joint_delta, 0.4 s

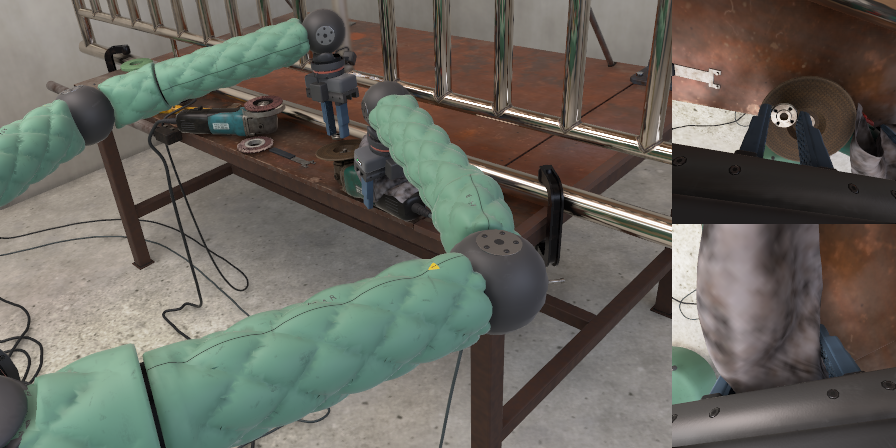R joints 87 20 -85 81 86 -79 -12, 901 66 36, 11 22 -97, 95 -30 5, 64. L joints 88 35 -77 72 88 -99 38, 961 254 106, -2 -7 -100, 3 -100 7, 29. Torso joints 436. Camera 81 -756 678, 55 66 -51, 72 -68 -11

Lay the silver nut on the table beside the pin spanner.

R500501500501497501502490 L492503474445459521437498 T502
